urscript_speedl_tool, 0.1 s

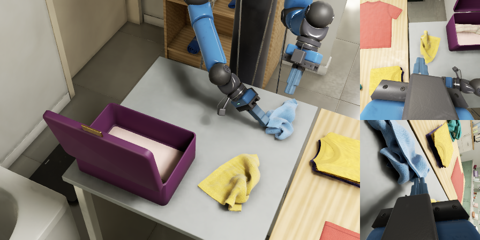R 287 1170 1067, 70 59 -40, 33 -77 -55, 2. L 313 916 954, -32 77 -55, -79 11 61, 0. Base. Camera 1225, 0 74 67, 100 0 0

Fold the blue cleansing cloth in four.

speedl(in_tool([-0.005, 0.022, -0.058, 0.12, -0.01, 0.03]), a=5) # right
rq_move(247) # right
speedl(in_tool([0.000, 0.000, 0.000, 0.00, 0.00, 0.00]), a=5) # left
rq_move(255) # left
set_base([0.000, 0.000, 0.00])
